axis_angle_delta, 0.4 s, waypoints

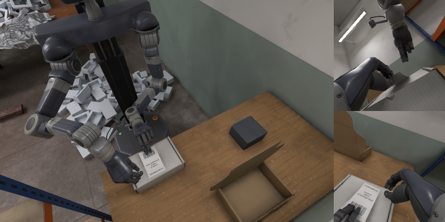R 636 -103 983, 3 38 -93, 100 1 3, 5, tips 15 37 124, 23 57 125, 6 57 125, -10 40 66, -22 39 60. L 555 -35 942, 91 2 -41, -41 -1 -91, 0, tips 15 -41 124, 24 -52 125, 6 -53 125, -10 -43 56, -22 -42 51. Base. Camera 905 -52 1643, -57 21 -79, 45 89 -8

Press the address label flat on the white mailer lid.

right position: 0.4 6.0 -3.5; rotation: -0.70 -0.71 -0.08 0.1; gripper: 0.5; thumb: 0.0 0.0 0.0; middle: 0.0 0.0 0.0; ring: 0.0 0.0 0.1; little: 0.0 0.0 0.0
left position: 0.0 0.1 0.0; thumb: 0.2 -0.8 -0.3; index: -0.2 0.6 -0.2; middle: 0.0 0.5 -0.2; ring: 0.0 0.0 0.0; little: 0.1 0.0 0.0
base: 0.0 0.0 0.0
